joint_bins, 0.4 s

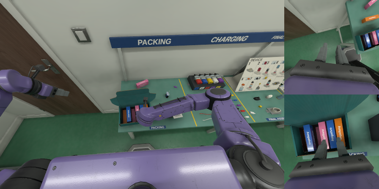R joints 71 29 76 127 3 104 67, 372 -26 117, 45 4 -89, 9 -100 0, 33. L joints 143 105 50 120 58 98 -35, 447 417 303, 39 -18 -91, -42 -91 0, 30. Torso joints 840. Base. Camera 120 -4 742, 54 -3 -84, -6 -100 0

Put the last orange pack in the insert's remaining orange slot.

128 128 128 128 128 129 128 90 128 129 128 128 128 128 127 81 128 128 128 130
